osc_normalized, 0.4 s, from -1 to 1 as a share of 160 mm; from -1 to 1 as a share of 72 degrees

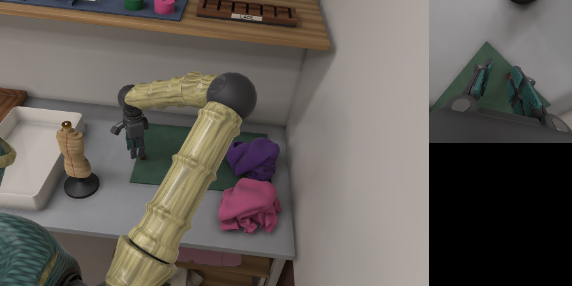R 737 -51 111, -1 0 -100, 83 55 0, 38. Base. Camera -204 -415 1058, 74 6 -67, 15 -99 8

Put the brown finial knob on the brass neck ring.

[0.298, -0.036, -0.131, -0.003, 0.002, 0.060, 0.32, 0.000, 0.000, 0.000]
